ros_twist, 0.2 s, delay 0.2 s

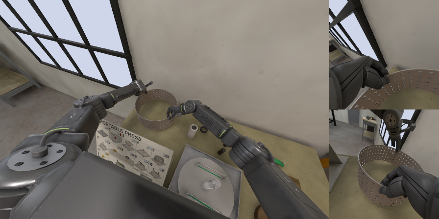R 509 145 166, -31 21 -93, 55 84 0, 0, tips 12 35 104, 17 44 105, 5 44 106, -8 35 47, -18 35 42. L 670 395 166, 31 -20 -93, -55 -84 0, 0, tips 13 -35 104, 20 -43 105, 5 -44 105, -8 -35 47, -18 -36 43. Base. Head 21 52. Camera 129 30 759, 58 22 -79, 36 -93 0

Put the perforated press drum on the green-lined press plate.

right_twist: {linear: {x: -0.012, y: -0.015, z: 0.186}, angular: {x: -0.02, y: 0.03, z: -0.22}}
right_gripper: {position: 0.000}
right_thumb: {thumb_x: 0.000, thumb_y: 0.000, thumb_z: 0.000}
right_index: {index_x: 0.000, index_y: 0.000, index_z: 0.000}
right_middle: {middle_x: 0.000, middle_y: 0.000, middle_z: 0.000}
right_ring: {ring_x: 0.000, ring_y: 0.000, ring_z: 0.000}
right_little: {little_x: 0.000, little_y: 0.000, little_z: 0.000}
left_twist: {linear: {x: 0.043, y: -0.051, z: 0.186}, angular: {x: 0.01, y: -0.03, z: -0.20}}
left_gripper: {position: 0.000}
left_thumb: {thumb_x: 0.000, thumb_y: 0.000, thumb_z: 0.000}
left_index: {index_x: 0.000, index_y: 0.000, index_z: 0.000}
left_middle: {middle_x: 0.000, middle_y: 0.000, middle_z: 0.000}
left_ring: {ring_x: 0.000, ring_y: 0.000, ring_z: 0.000}
left_little: {little_x: 0.000, little_y: 0.000, little_z: 0.000}
cmd_vel: {linear: {x: 0.000, y: 0.000}, angular: {z: 0.00}}
head: {pan: 0.00, tilt: 0.00}
